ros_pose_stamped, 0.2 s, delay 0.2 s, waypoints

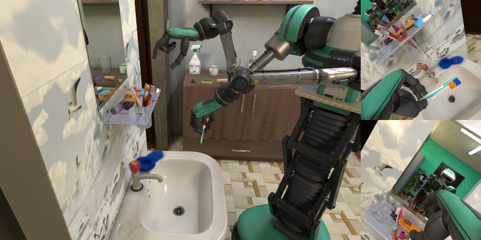R 594 -355 1304, 47 -24 -85, 71 -47 52, 32, tips 16 14 124, 15 79 125, 6 43 74, -10 40 66, -22 40 59. L 539 -219 1079, -5 -3 -100, -63 78 1, 2, tips 15 -38 124, 24 -55 126, 7 -54 125, -10 -42 56, -22 -42 51. Camera 1052 258 1503, -57 -66 -48, -76 65 0
right_pose: {position: {x: 0.5944, y: -0.3548, z: 1.3036}, orientation: {x: 0.843, y: 0.463, z: 0.154, w: 0.225}}
right_gripper: {position: 0.0323}
right_thumb: {thumb_x: 0.0155, thumb_y: 0.0140, thumb_z: 0.1238}
right_index: {index_x: 0.0152, index_y: 0.0792, index_z: 0.1251}
right_middle: {middle_x: 0.0064, middle_y: 0.0435, middle_z: 0.0744}
right_ring: {ring_x: -0.0096, ring_y: 0.0398, ring_z: 0.0663}
right_little: {little_x: -0.0216, little_y: 0.0396, little_z: 0.0593}
left_pose: {position: {x: 0.5389, y: -0.2192, z: 1.0789}, orientation: {x: 0.333, y: -0.942, z: 0.005, w: 0.027}}
left_gripper: {position: 0.0017}
left_thumb: {thumb_x: 0.0149, thumb_y: -0.0378, thumb_z: 0.1240}
left_index: {index_x: 0.0237, index_y: -0.0546, index_z: 0.1256}
left_middle: {middle_x: 0.0066, middle_y: -0.0544, middle_z: 0.1253}
left_ring: {ring_x: -0.0098, ring_y: -0.0423, ring_z: 0.0558}
left_little: {little_x: -0.0220, little_y: -0.0419, little_z: 0.0505}

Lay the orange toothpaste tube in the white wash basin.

right_pose: {position: {x: 0.6555, y: -0.4186, z: 1.2529}, orientation: {x: 0.882, y: 0.412, z: 0.116, w: 0.198}}
right_gripper: {position: 0.0324}
right_thumb: {thumb_x: 0.0156, thumb_y: 0.0136, thumb_z: 0.1238}
right_index: {index_x: 0.0151, index_y: 0.0793, index_z: 0.1260}
right_middle: {middle_x: 0.0064, middle_y: 0.0435, middle_z: 0.0745}
right_ring: {ring_x: -0.0097, ring_y: 0.0398, ring_z: 0.0664}
right_little: {little_x: -0.0212, little_y: 0.0396, little_z: 0.0586}
left_pose: {position: {x: 0.5375, y: -0.2275, z: 1.0725}, orientation: {x: 0.325, y: -0.946, z: 0.001, w: 0.008}}
left_gripper: {position: 0.0000}
left_thumb: {thumb_x: 0.0161, thumb_y: -0.0515, thumb_z: 0.1190}
left_index: {index_x: 0.0221, index_y: -0.0487, index_z: 0.1229}
left_middle: {middle_x: 0.0062, middle_y: -0.0476, middle_z: 0.1224}
left_ring: {ring_x: -0.0099, ring_y: -0.0425, ring_z: 0.0557}
left_little: {little_x: -0.0214, little_y: -0.0415, little_z: 0.0508}
